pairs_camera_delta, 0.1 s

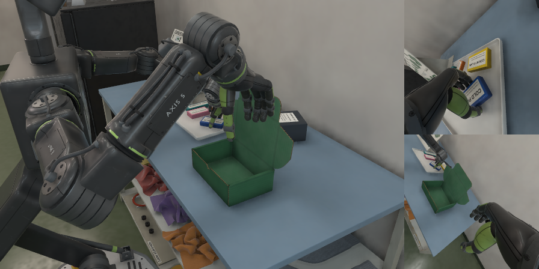R 77 -21 687, 10 86 49, 54 -46 70, 67, tips 15 5 125, 21 88 125, 4 88 125, -12 88 122, -28 90 109. L 52 -56 1466, -24 78 58, -40 46 -79, 57, tips 15 -9 124, 21 -81 125, 4 -82 125, -12 -81 122, -27 -90 109. Base. Camera 1437, -3 -88 -48

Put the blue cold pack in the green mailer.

R: position x=+1 y=+0 z=+0 grip=-1 thumb thumb_x=+0 thumb_y=+0 thumb_z=+0 ring ring_x=+0 ring_y=+0 ring_z=+0 little little_x=+0 little_y=+0 little_z=+0 | L: position x=-1 y=-9 z=-6 rotation rx=-0.4 ry=-0.1 rz=+0.3 grip=-18 thumb thumb_x=+1 thumb_y=-17 thumb_z=-2 index index_x=+0 index_y=+7 index_z=-1 middle middle_x=+0 middle_y=+5 middle_z=-1 ring ring_x=+0 ring_y=+2 ring_z=-1 little little_x=+0 little_y=+0 little_z=+0 | base forward=+0 left=+0 turn_left=+0.0
